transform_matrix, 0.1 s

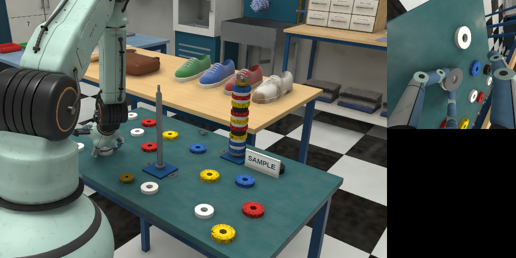R 338 342 27, 23 63 -74, 82 29 50, 80, tips 0 -12 146, 71 41 147, -43 26 148. Base. Camera -340 -626 612, 70 58 -41, 65 -76 2
matrix: -0.532 0.815 0.230 0.338 0.722 0.294 0.627 0.342 0.443 0.499 -0.745 0.027; gripper: 0.080; thumb: 0.000 -0.012 0.146; index: 0.071 0.041 0.147; middle: -0.043 0.026 0.148
base: 0.000 0.000 0.000

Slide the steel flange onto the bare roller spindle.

matrix: -0.532 0.815 0.230 0.337 0.722 0.294 0.627 0.341 0.443 0.499 -0.745 0.035; gripper: 0.075; thumb: 0.000 -0.010 0.145; middle: -0.039 0.022 0.148
